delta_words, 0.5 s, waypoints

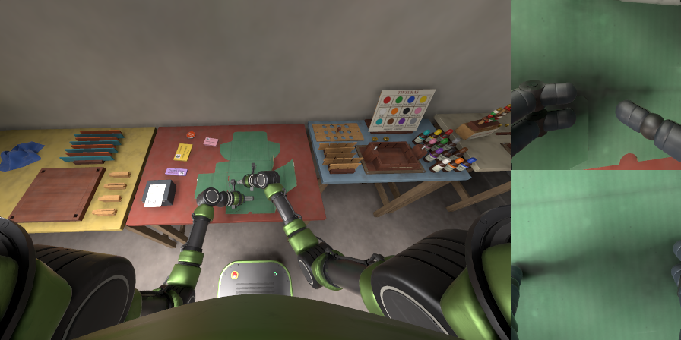R -12 863 459, 3 90 43, 100 -3 -1, 126, tips 0 -76 145, 12 74 146, -12 75 146. L -68 859 363, 20 90 38, 98 -20 -6, 30, tips 0 24 129, 12 -23 130, -12 -23 130. Base. Camera 882, 0 85 53, 100 0 0

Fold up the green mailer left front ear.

R right 2 down 15 near 2 tipnear 1 close 7t500505502i500500500m500487504 L left 58 up 29 near 36 tipaway 5 ccw 2 tipleft 4 close 14t500492500i500508500m500507501 B500500500
